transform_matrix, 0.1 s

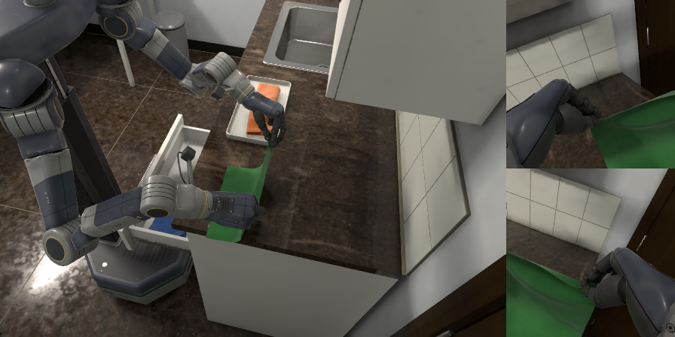R 581 -226 1050, 32 40 -86, 94 1 35, 0, tips 15 42 124, 24 49 125, 6 53 124, -10 43 56, -22 41 51. L 587 -6 1060, 32 -39 -86, -94 -1 -34, 0, tips 15 -42 125, 24 -49 125, 6 -51 126, -10 -43 56, -22 -42 51. Base. Camera 658 -655 1761, -11 61 -79, 97 23 3
right matrix: -0.145 0.938 0.315 0.581 0.917 0.008 0.398 -0.226 0.371 0.346 -0.862 1.050; gripper: 0.000; thumb: 0.015 0.042 0.124; index: 0.024 0.049 0.125; middle: 0.006 0.053 0.124; ring: -0.010 0.043 0.056; little: -0.022 0.041 0.051
left matrix: -0.126 -0.939 0.321 0.587 -0.923 -0.008 -0.386 -0.006 0.365 -0.345 -0.865 1.060; gripper: 0.000; thumb: 0.015 -0.042 0.125; index: 0.024 -0.049 0.125; middle: 0.006 -0.051 0.126; ring: -0.010 -0.043 0.056; little: -0.022 -0.042 0.051
base: 0.000 0.000 0.000

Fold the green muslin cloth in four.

right matrix: -0.154 0.929 0.338 0.598 0.918 0.009 0.396 -0.226 0.364 0.371 -0.854 1.032; thumb: 0.017 0.056 0.118; index: 0.021 0.041 0.122; middle: 0.005 0.048 0.122; ring: -0.011 0.043 0.056; little: -0.021 0.041 0.052
left matrix: -0.131 -0.926 0.354 0.606 -0.921 -0.018 -0.388 -0.006 0.366 -0.377 -0.851 1.041; gripper: 0.001; thumb: 0.017 -0.063 0.118; index: 0.021 -0.040 0.122; middle: 0.005 -0.041 0.120; ring: -0.010 -0.044 0.056; little: -0.021 -0.041 0.051
